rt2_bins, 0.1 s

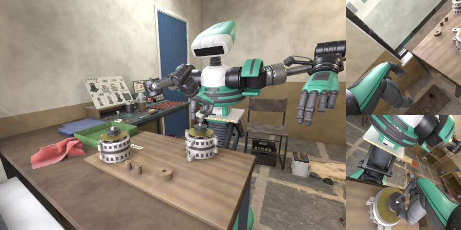R 402 70 165, -1 1 -100, -92 38 1, 9, tips 18 30 107, 18 62 108, 7 45 62, -10 43 56, -22 42 51. L 400 419 220, 1 0 -100, -98 22 -1, 68, tips 15 -5 124, 24 -88 125, 6 -88 125, -10 -40 66, -21 -39 59. Base. Camera 1018 360 371, -79 -56 -25, -57 82 -5

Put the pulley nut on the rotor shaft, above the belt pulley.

0 128 127 126 126 128 128 255 127 129 127 128 128 128 128 128 128 128 128 128 128 128 128 128 128 128 128 128 128 75 128 128 128 128 128 128 128 128 128 128 128 128 128 128 128 128 128 128
